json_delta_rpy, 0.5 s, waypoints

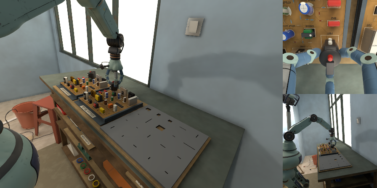R 547 236 888, 0 0 -100, 50 86 0, 41, tips 0 -28 146, 25 15 146, -25 14 146. Base. Camera 64 -404 1197, 69 59 -42, 68 -73 9

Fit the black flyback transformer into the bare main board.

{"arm": {"position": {"x": 0.2, "y": -0.9, "z": -3.2}, "rotation": {"roll": 0.1, "pitch": 0.5, "yaw": -0.5}, "grip": 0.18, "thumb": {"thumb_x": 0.0, "thumb_y": 12.1, "thumb_z": -4.6}, "index": {"index_x": -15.6, "index_y": -10.5, "index_z": -7.7}, "middle": {"middle_x": 16.0, "middle_y": -8.0, "middle_z": -7.0}}, "base": {"forward": -0.2, "left": -0.1, "turn_left": 0.0}}
